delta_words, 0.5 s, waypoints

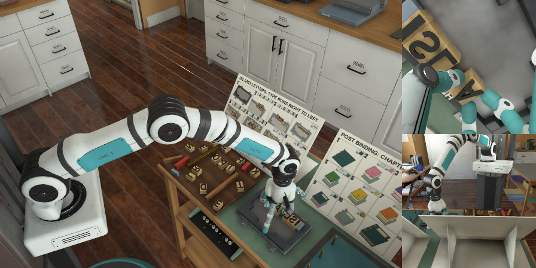R 220 1020 699, 0 100 0, -66 0 75, 28, tips 0 -21 147, 106 -35 135, 13 18 147, -13 18 147, -104 -34 136. Base. Camera 1057, -3 68 73, 100 5 0

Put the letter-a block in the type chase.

R right 0 open 4t500497500i499500501m501501500r498502500l500500500 B500500500
